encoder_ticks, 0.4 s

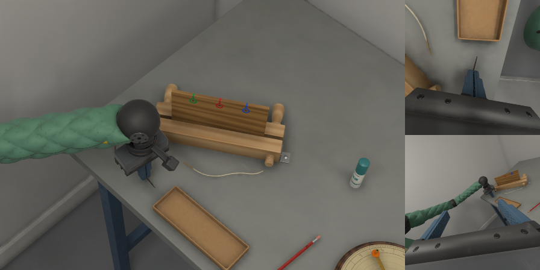R joints 26 38 -4 131 -79 67 -1, 613 -167 1210, 22 96 -18, 89 -27 -37, 110. L joints 46 44 -46 94 -121 100 -57, 818 339 845, 2 0 -100, -100 4 -2, 1. Torso joints 696. Camera 386 -317 2165, 38 41 -83, 77 -64 3
2347,2475,2004,3536,1145,2811,2040,110,2574,2546,1525,3119,673,3185,1396,1,696

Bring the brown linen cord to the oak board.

2347,2475,2004,3536,1145,2811,2040,110,2555,2560,1558,3185,592,3135,1580,5,696
